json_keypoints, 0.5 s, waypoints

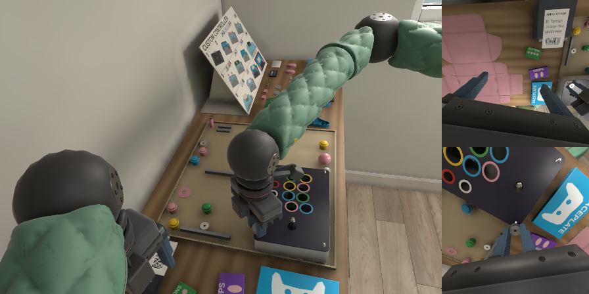R 702 131 890, 0 0 -100, -88 47 0, 21. L 742 394 1043, 0 0 -100, 0 -100 0, 110. Base. Camera 514 461 1447, 46 -61 -65, -84 -52 -11
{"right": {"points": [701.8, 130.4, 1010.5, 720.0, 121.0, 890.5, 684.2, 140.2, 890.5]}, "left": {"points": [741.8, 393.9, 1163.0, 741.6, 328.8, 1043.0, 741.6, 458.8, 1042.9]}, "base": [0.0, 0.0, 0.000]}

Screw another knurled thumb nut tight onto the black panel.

{"right": {"points": [700.5, 130.1, 1005.8, 709.5, 125.6, 885.8, 691.7, 134.8, 885.8]}, "left": {"points": [741.5, 393.8, 1163.1, 741.4, 328.7, 1043.2, 741.4, 458.7, 1043.1]}, "base": [0.1, 0.0, 0.000]}
